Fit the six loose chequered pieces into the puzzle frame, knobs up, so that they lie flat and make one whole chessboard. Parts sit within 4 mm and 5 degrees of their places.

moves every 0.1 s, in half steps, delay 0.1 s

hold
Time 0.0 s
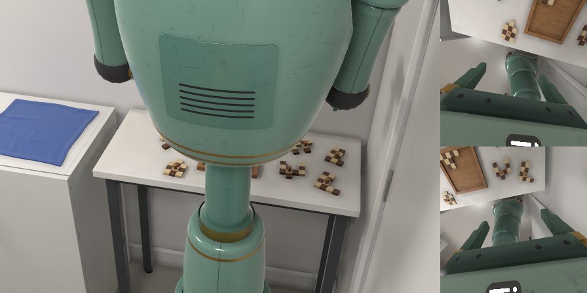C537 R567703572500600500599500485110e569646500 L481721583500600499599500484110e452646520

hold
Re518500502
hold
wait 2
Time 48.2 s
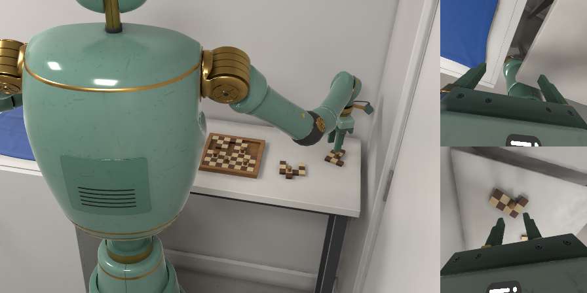C537 R599770619499600499524499403040e563709558 L405768613500600499600500499110e344708574

hold
hold
hold
R500508500
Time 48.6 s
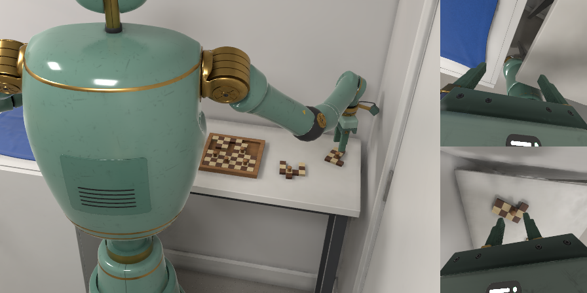C537 R602770620500600500516500401040e564708559 L405768613500600499600500499110e344708574

R500518500
R500530502
R500536502498500500494
R498534500
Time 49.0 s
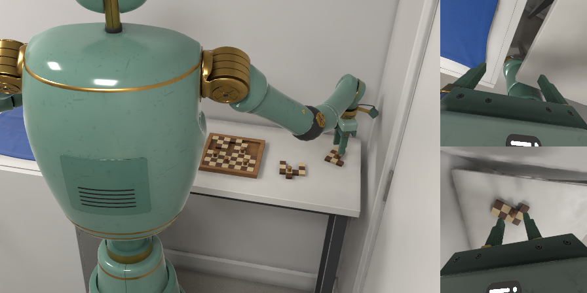C537 R602774620500600500517500401040e563708561 L405768613500600499600500499110e344708574

R500528498500500498494
R500518500
R500510500
R500506500
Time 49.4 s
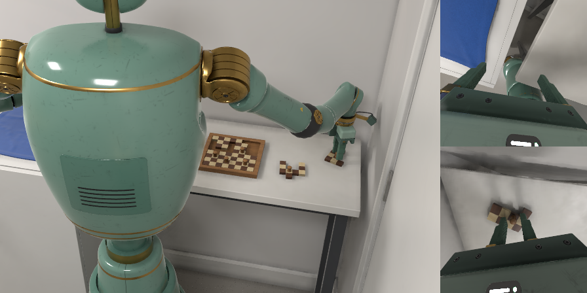C537 R602780620501600499517499401028e562708563 L405768613500600499600500499110e344708574

hold
hold
R500498498500500500472
hold
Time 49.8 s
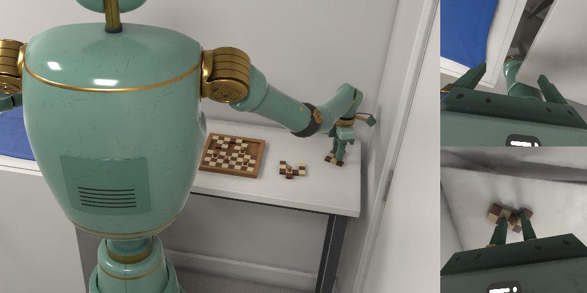C537 R602781621501600500517499401028e561708563 L405768613500600499600500499110e344708574

hold
hold
R500498500
R500490500
R500482500
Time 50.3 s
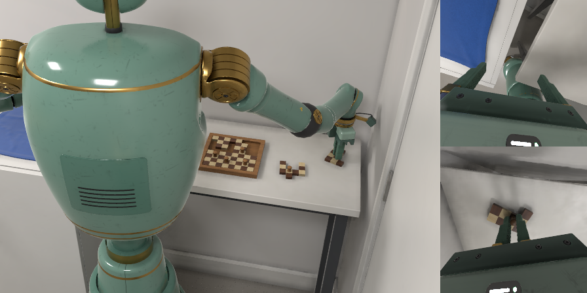C537 R602781620501600499517499401013e561708563 L405768613500600499600500499110e344708574

R500468500
R498458500
R498458498
R498468498
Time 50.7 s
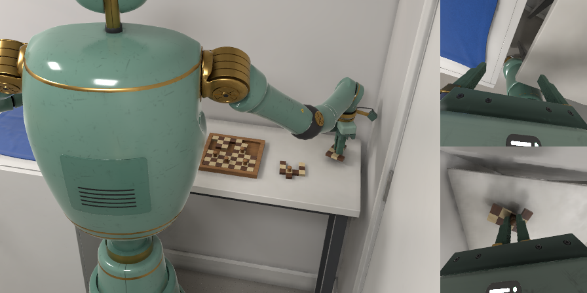C537 R602775621501600500516500401013e563708561 L405768613500600499600500499110e344708574

R500482500
R500494500
hold
hold
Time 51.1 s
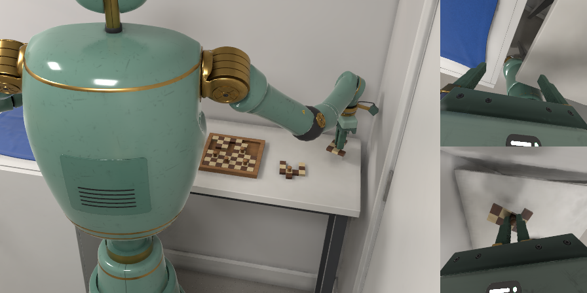C537 R602770620501600499516499401013e563708560 L405768613500600499600500499110e344708574

R496500500500494500500
R488500501500484500500
R477500503500470500500
R469500504500456500500
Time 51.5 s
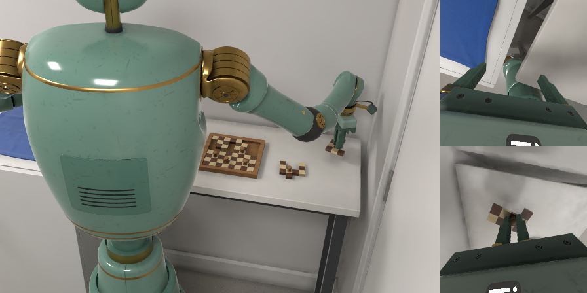C537 R601770621501600500522499402013e563709559 L405768613500600499600500499110e344708574

R459498505500442500500
R451498506500430500500
R447500506500424500500
R447500506500424502500
